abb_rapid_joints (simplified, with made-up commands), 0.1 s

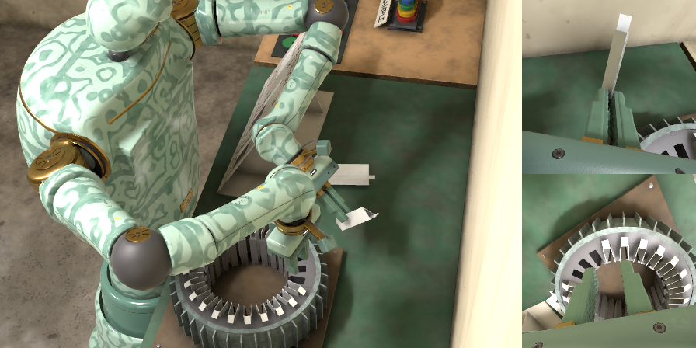R joints 116 36 -110 106 -102 88 -129, 464 -144 218, 1 7 -100, -20 -98 -7, 26. L joints 105 20 -117 122 52 -87 132, 500 23 182, 78 -20 -60, -27 -96 -3, 5. Torso joints 342. Base. Camera 824 -1024 1448, -30 63 -72, 93 37 -6
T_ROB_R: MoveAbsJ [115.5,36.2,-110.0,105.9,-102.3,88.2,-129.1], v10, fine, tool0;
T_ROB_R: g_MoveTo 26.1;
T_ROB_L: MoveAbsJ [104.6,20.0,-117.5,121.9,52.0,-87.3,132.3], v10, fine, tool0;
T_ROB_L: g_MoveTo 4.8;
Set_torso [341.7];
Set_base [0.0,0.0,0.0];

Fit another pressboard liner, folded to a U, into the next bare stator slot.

T_ROB_R: MoveAbsJ [119.6,38.2,-107.1,104.1,-97.9,92.3,-130.4], v300, fine, tool0;
T_ROB_L: MoveAbsJ [103.9,18.3,-118.5,122.6,43.2,-90.7,134.5], v200, fine, tool0;
T_ROB_L: g_MoveTo 4.4;
Set_torso [342.9];
Set_base [-0.1,0.0,0.0];
